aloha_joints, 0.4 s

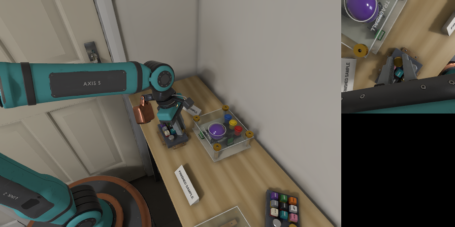R joints 3 -18 128 -17 61 -118, 491 -77 63, 17 -26 -95, -84 -54 0, 19. Camera 212 -483 632, 36 61 -70, 82 -57 -7
[0.049, -0.311, 2.228, -0.288, 1.056, -2.067, 0.17]

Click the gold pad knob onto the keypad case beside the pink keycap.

[0.046, -0.309, 2.231, -0.290, 1.053, -2.062, 0.00]
